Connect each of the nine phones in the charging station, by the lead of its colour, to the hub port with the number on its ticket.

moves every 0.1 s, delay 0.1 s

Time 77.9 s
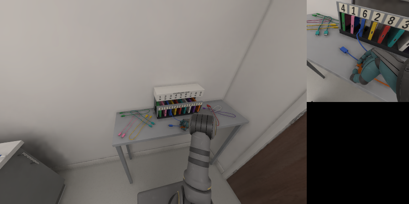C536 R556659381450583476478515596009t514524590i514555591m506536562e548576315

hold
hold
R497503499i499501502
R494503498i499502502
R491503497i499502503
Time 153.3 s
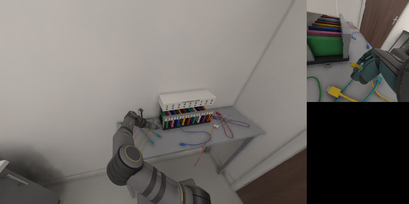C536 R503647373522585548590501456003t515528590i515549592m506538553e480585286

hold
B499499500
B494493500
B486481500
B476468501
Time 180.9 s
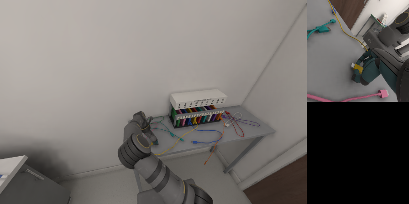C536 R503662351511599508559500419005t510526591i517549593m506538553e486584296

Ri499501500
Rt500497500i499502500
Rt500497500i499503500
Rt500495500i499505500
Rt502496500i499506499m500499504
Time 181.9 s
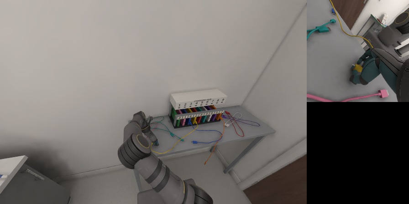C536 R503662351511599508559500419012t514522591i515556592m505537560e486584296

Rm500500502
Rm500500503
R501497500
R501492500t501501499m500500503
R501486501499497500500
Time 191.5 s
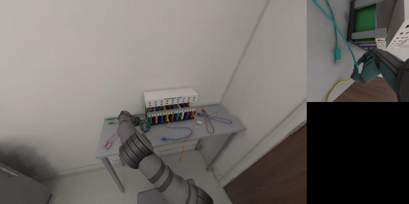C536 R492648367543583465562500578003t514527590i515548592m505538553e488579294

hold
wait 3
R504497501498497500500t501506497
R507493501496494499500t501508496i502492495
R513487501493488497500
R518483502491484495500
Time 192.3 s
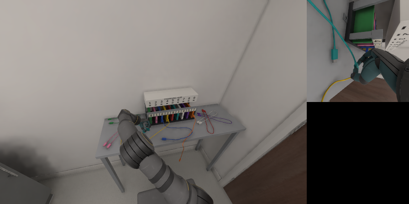C536 R494646367545582465559502581003t514527590i516548592m505538553e490577294

R523481503488479493500
R526482504486477492500
R527486504484476491500t501509496i501491495
R528490505484476491500t501511495i501489494
R528493506484475490500t501509496i501491495
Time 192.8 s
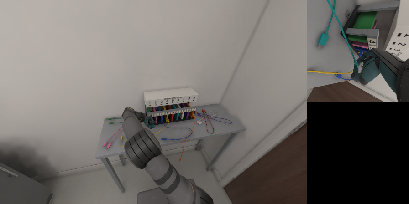C536 R504639368565569468531515594003t514527590i517548592m505538553e496570291

R528494506484475490500t501508497
R528494506483474490500
R528495506483475490500
R528496506483475489500
R528498506484476489500
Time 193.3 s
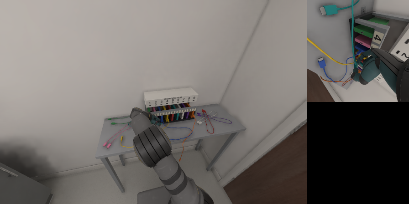C536 R517635371584551482498537593003t514527590i518548592m505538553e503564290

R527500507484476488500
R528502507484476487500
R528503508484476486500
R528503507483476486500
R528503508483476486500
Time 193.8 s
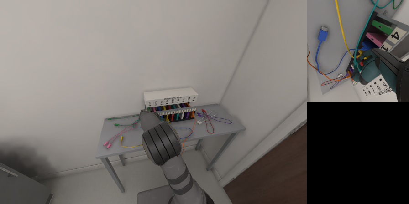C536 R529635375595531505476561576003t514527590i518548592m505538553e508562290

R528503507483475486500
R528504508484476486500
R529505508485476486500
R530506509485477485500
R530507510485477485500
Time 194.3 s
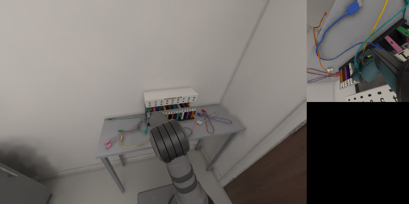C536 R541637379593515535469583547003t514527590i518548592m505538553e513560291

R531507510486478484500
R531508511486478484500
R531509511486478484500
R528511512486478484500
R521513512488480485500
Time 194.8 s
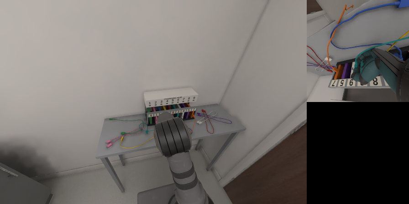C536 R554640385578505562480596518003t514527590i518548592m505538553e514561295

R512515511490483487500e488512513
R499515508493488491500e485513511
R489515505496492495500t502508496i499492495
R486512503498496498500
R487509501
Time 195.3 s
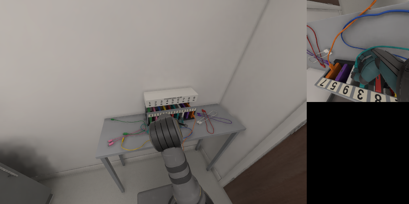C536 R556646389564502577493600503003t514527590i517548592m505538553e509566299

R492504500
hold
hold
hold
hold
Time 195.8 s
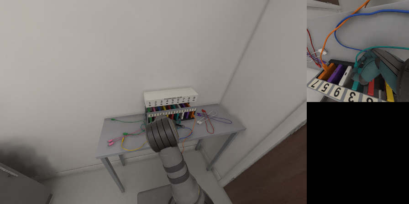C536 R553648389563503577493600502003t515527591i515548592m505538553e508567299

hold
hold
hold
hold
hold
R500500505499498498500
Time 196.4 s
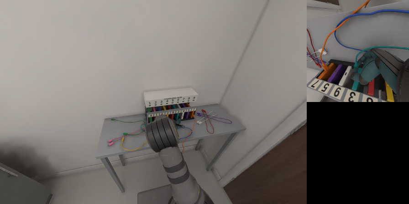C536 R553648389563503577493600502003t515527591i515548592m505538553e508567299

R500500508498495496500
R500500511496493494500
R500500512496493494500
R499500512496493494500
R499500512497494495500
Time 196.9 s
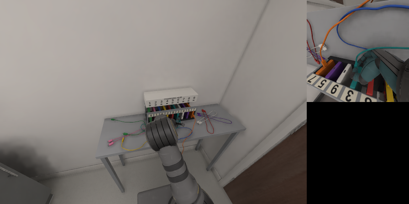C536 R552648393558502582500600498003t515527590i515548592m505538553e508568301

R499499510498495496500
R500499508
R500499506
R500500504t499509496
R499500504
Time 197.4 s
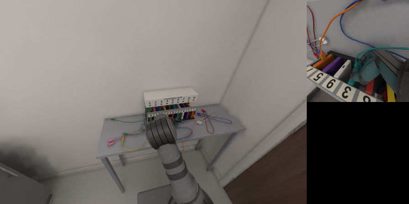C536 R552648397553501585505600496003t516527590i515548592m505538553e508570303

R499500504t499510495
R500500504t500512494i502490494
Rt500513494i502488493
Rt501515493i503487492
Rt501516492i503485491
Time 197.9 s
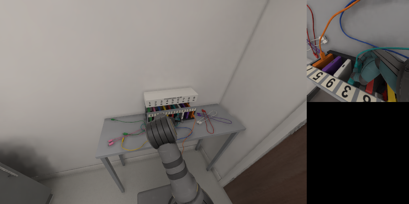C536 R551648398553501585505600496003t515527590i517548592m505538553e508570304

Rt501518491i502484490
R500500503
Rt501518490
hold
Rt501520488i504482487
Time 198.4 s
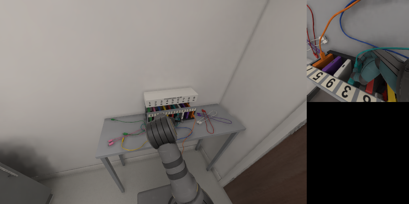C536 R551648398553501585505600496003t515527590i515548592m505538553e508570304

R501500504501498501500t502524484i505479483
R501500504502497501500i505478483
R501501504i505478482
R500501505501498500500
R500501507
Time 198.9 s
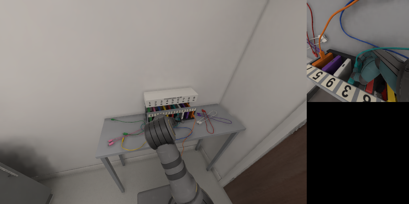C536 R551648398551500586504600498003t515527590i516548592m505538553e506571304

R500501509
R500501510
R500500511
R501500509
R501500510
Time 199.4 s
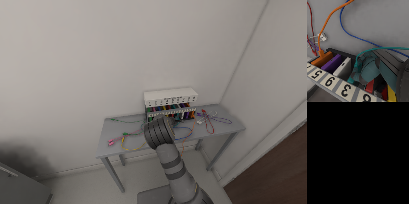C536 R551648399551500586504600498003t515527590i516548592m505538553e506571305

hold
hold
R501500506
R501500505
hold
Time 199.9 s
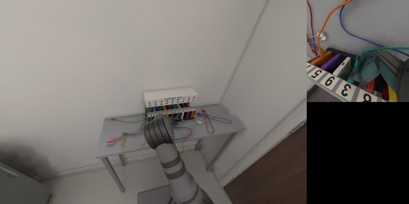C536 R551648400550500586504600498003t516527590i516548592m505538553e506572305

hold
hold
R501500504t501513493i502487492e497503501
R501500503t500499500i500499500
R501500502i500501500
R501500501t500498500i500502500
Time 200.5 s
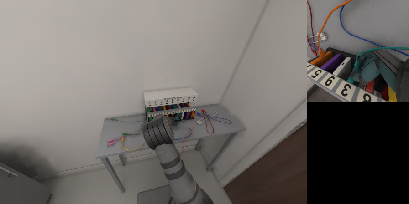C536 R551648399550500586504600498003t516527590i516548592m505538553e505572304

R501500499t500497500i500502500
R500500498t500497500i500503500
R498500496t499494500i499508500m500499504
R496499493t499497500m500499506
R496495488i499505500m500498506
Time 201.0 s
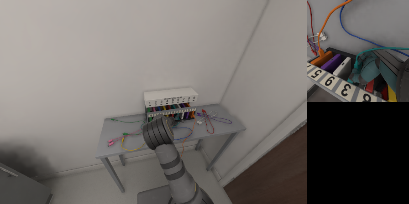C536 R551648398550500586504600498011t515522590i516554592m505537554e505571303

R497489485m500500505
R498478484500501500500i499500500m500500504
R500470485500502501500m500501503
R497468487502507506500
R494472488503512512500
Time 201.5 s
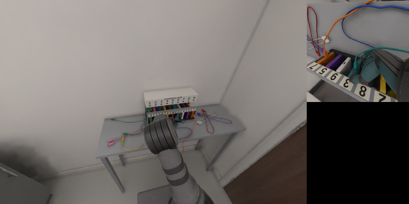C536 R550640392551500586503600498013t515521590i514557592m505536561e510563294

R487480489505519519500m500500501
R484485489506524524500
R481490490507526526500
R481491491508527527500
R481492491508527527500
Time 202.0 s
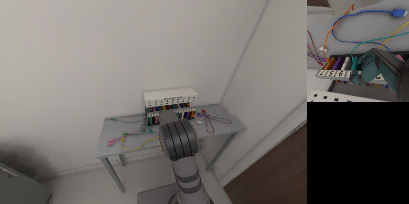C536 R544632386573513567474596510013t515521590i514557592m505536562e518558289

R481493492508528527500
R480494492508527527500
R480495492508527527500
R480495492508527527500
R481496492507527526500
